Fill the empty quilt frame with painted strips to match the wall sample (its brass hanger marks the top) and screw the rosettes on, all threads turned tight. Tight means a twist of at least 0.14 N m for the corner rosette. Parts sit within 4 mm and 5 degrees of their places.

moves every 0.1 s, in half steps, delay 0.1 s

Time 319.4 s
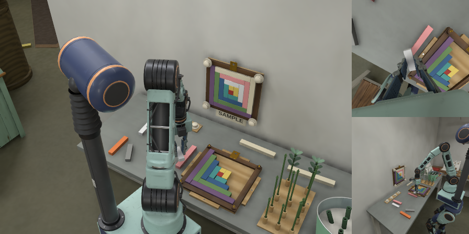C540 R503779519499600500592501539023e491644460

R617500492500450498500
R617500492500450498500
R617502492500454498500
R617504492500458498500e549518511
R609512493500464498500
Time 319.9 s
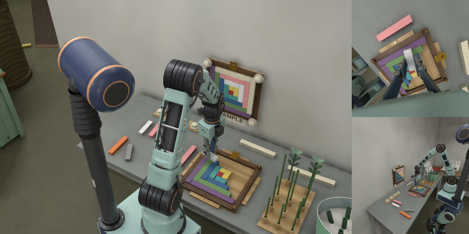C540 R535779516499600501566500575023e505647461

R591522493500470498500
R559530496500482498500
R522528498500492498500
R502516500
R498506500
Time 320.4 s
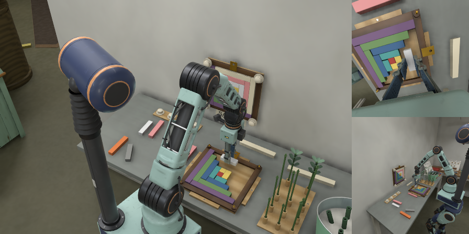C540 R549785515500600500554500584023e514652464

hold
hold
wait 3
R500508502
R500518502500500502500
R500524502
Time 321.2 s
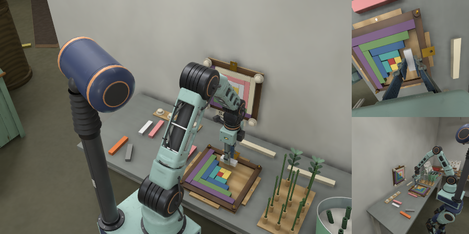C540 R548787516499600500554500584023e515653465

R500524500
R498522500
R496520502
R498512502
R500506500500500500510
